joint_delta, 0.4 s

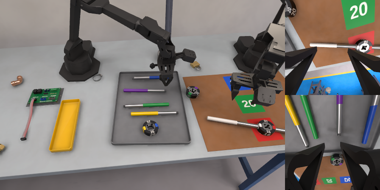R joints 63 23 83 2 67 -25, 272 -33 94, 3 12 -99, -100 4 -2, 33. L joints 33 14 91 3 74 16, 410 230 122, -1 -5 -100, 28 96 -5, 66. Camera 839 -132 647, -67 -1 -75, 2 100 -2

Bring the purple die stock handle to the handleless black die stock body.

R478407639482496489501
